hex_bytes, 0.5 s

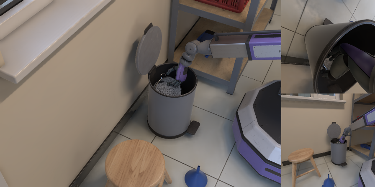R 165 1319 1357, -71 62 32, 28 67 -69, 41, tips 15 20 122, 21 77 123, 4 75 123, -12 75 119, -27 77 107. Camera 1606, 1 73 69, 100 -1 0

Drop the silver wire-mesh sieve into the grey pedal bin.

7AA76C65D8008008009348008008008007EF800800800800800800800800800800
